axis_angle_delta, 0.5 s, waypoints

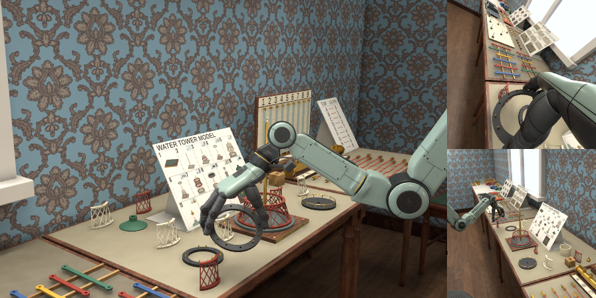R 594 326 889, -2 0 -100, 65 76 -1, 115, tips 19 -19 144, 27 133 145, 5 131 148, -16 124 146. Base. Camera -57 1251 1348, 58 -78 -22, -80 -60 1

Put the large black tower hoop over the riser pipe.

position: 0.5 -1.1 1.0; rotation: 0.34 0.39 -0.86 0.9; thumb: -0.3 1.8 0.3; index: -0.2 -2.0 0.6; middle: 0.2 -1.4 0.2; ring: 0.0 -0.2 0.0
base: 0.0 0.0 0.0
